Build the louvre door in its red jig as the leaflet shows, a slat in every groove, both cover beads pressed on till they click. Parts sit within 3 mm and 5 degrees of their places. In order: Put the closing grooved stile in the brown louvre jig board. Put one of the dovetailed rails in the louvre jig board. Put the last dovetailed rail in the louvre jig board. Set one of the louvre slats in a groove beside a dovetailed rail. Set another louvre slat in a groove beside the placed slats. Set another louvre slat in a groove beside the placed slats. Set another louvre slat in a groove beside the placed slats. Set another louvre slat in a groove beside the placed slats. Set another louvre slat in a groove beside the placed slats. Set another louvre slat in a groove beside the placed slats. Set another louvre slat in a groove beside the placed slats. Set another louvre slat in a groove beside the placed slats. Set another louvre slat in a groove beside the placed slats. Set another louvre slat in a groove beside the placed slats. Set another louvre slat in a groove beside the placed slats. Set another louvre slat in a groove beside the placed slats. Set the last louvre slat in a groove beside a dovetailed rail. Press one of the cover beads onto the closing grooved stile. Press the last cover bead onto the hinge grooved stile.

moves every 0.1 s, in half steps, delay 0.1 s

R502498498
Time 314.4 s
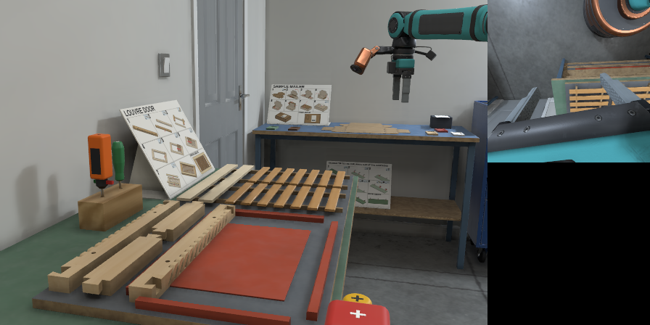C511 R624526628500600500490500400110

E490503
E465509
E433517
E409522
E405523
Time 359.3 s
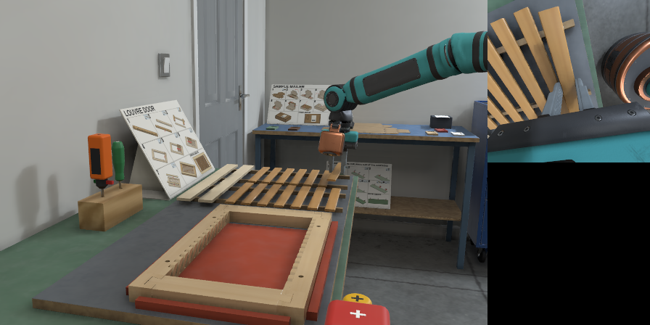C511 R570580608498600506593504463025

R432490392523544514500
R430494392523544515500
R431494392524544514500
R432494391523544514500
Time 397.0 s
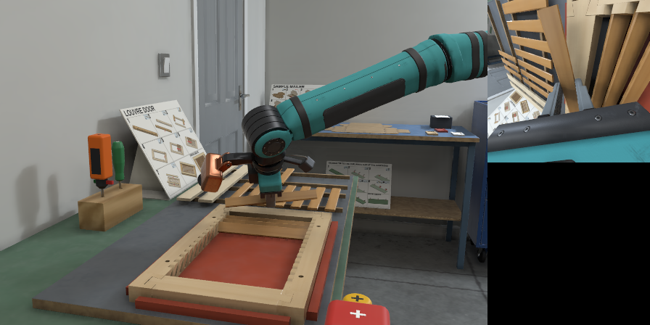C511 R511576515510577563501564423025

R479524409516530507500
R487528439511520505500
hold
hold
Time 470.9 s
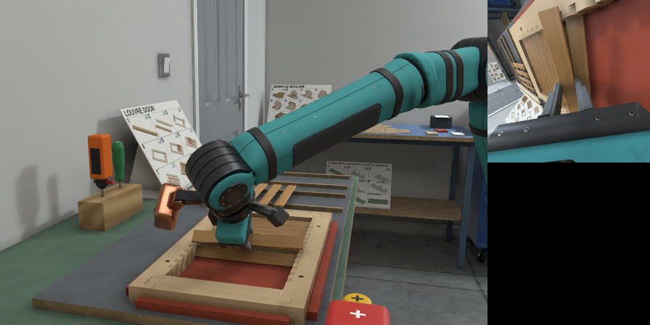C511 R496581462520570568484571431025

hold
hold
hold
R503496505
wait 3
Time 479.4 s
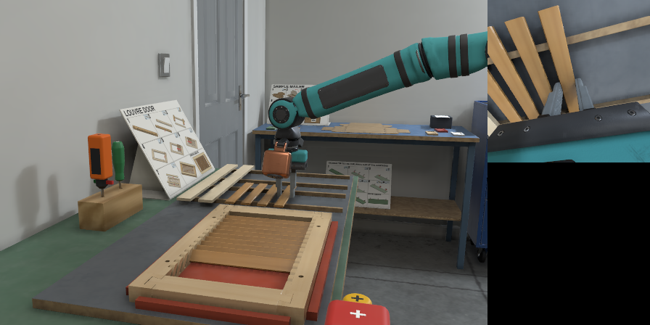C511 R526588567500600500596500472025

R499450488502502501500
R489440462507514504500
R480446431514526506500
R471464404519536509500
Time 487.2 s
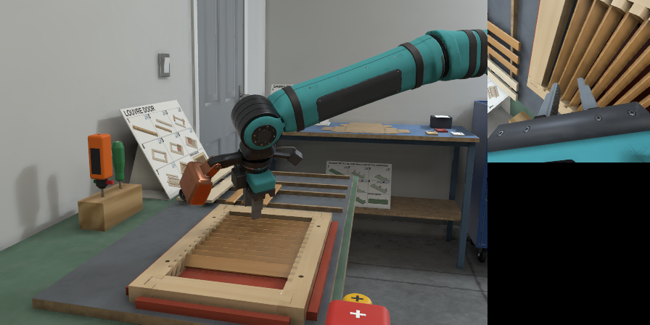C511 R501577500497589545539542418033

R529498634476452489500
R530500632477454487500
R530498633478454489500
R529498632479454488500
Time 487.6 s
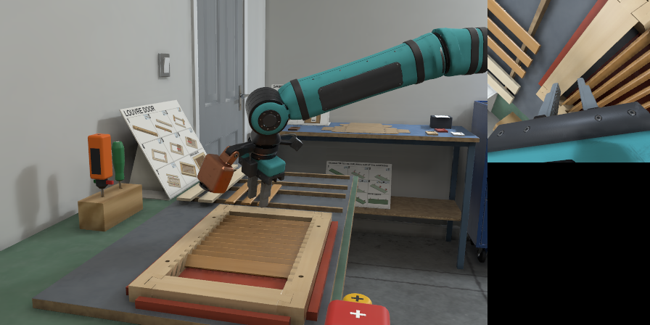C511 R505577520494595532561529426033

R529498632478454488500
R531498633478454488500
R530498633477454488500
R533500632476454488500
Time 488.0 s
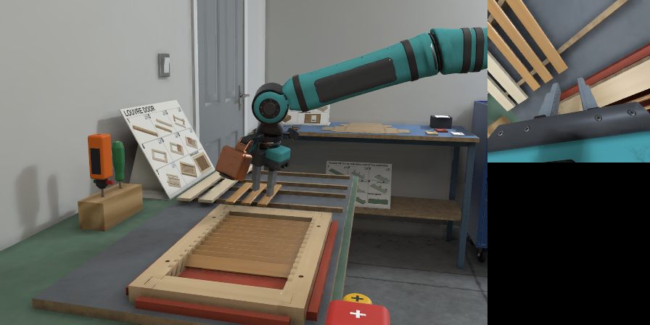C511 R509577540494598519579517441033

R532504630478454488500
R530508624480458489500
R526518601484464490500
R520526576488474492500
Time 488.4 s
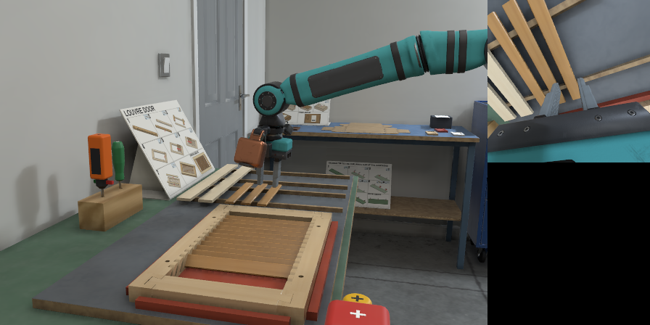C511 R513578560497600506592505460033

R513522546493484494500
R508514523497492497500
hold
hold
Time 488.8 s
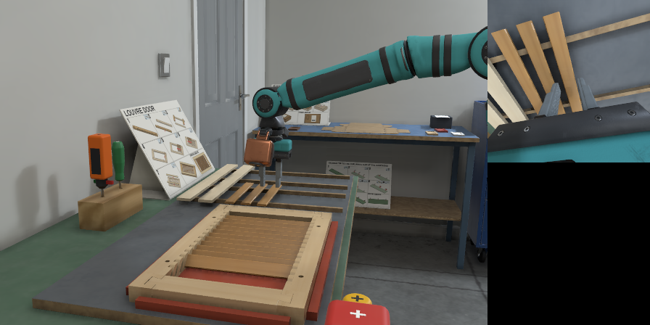C511 R516582570500600500596500471033

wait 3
R501498498
R503498495
R502498493
hold
hold
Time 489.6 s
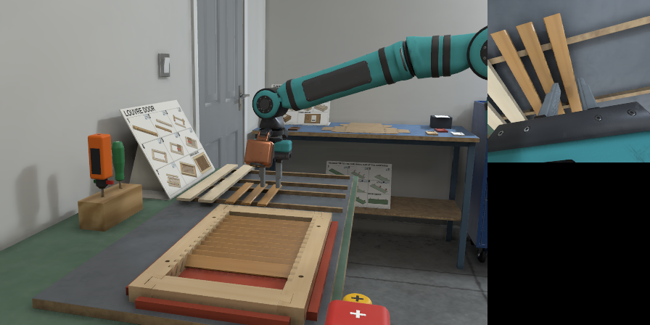C511 R516582570500600500596500471033

hold
hold
R502510499500498500500
R502524499
R502534501
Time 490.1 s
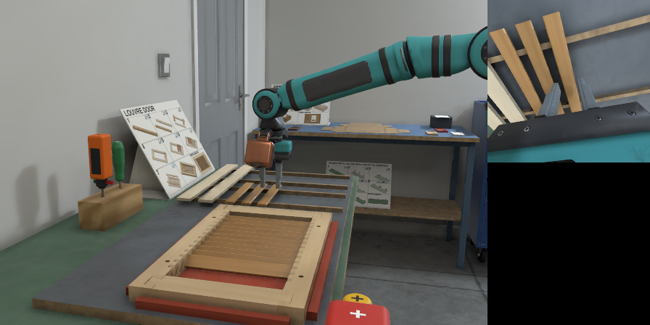C511 R516583569500600500596500472033

R502534499
R502524499
hold
hold
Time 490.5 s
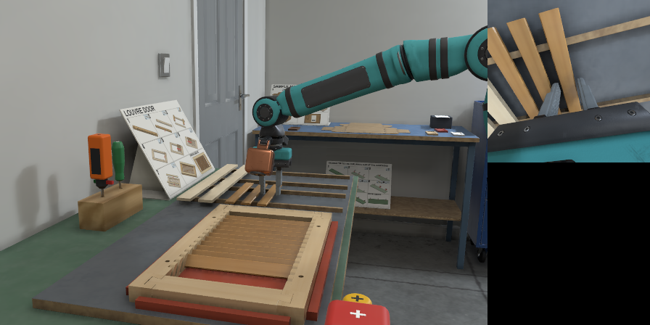C511 R516588570500600500596500472033

hold
hold
R499498498500500500467
hold
hold
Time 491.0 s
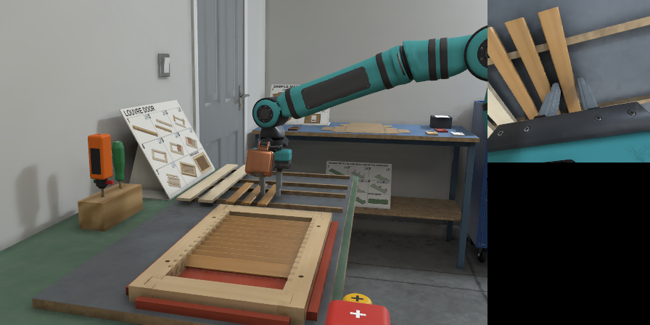C511 R516588570500600500596500472031

hold
R501494498
R501474496
R501452489502502501500
R495440460507512504500
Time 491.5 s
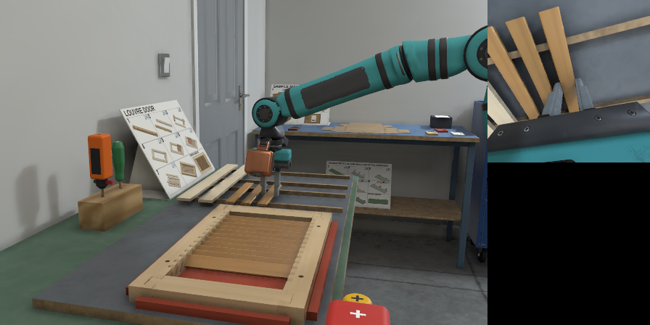C511 R516588570500600500596500472025

R487444427515524508500
R479460398520536511500
R475478382523542513500
R474488375523544515500
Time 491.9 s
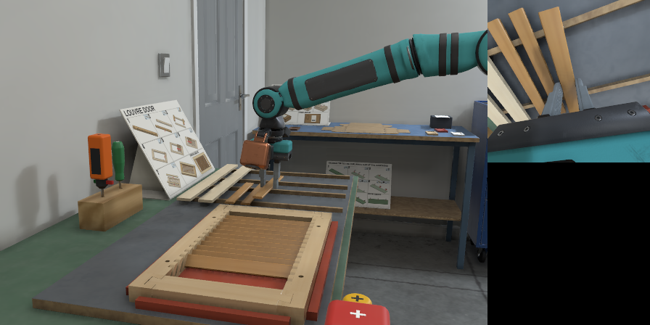C511 R514580562498600506593504463025

R474494371522544514500
R474492369524544515500
R475494370523544514500
R474494370523544513500
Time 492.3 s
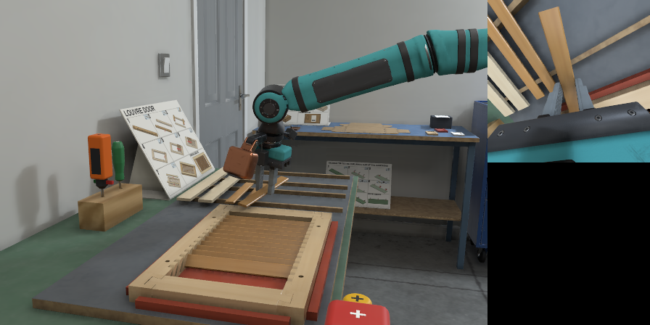C511 R510579543494598519581516444025

R476494370523544513500
R476494371523544515500
R477494372524544513500
R477494372523544513500
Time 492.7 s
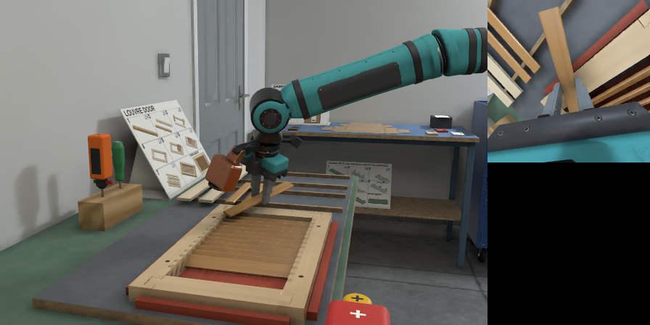C511 R506578523494594533565528429025

R477494371523544514500
R477492370524544515500
R478492370524546514500
R480492371524546514500
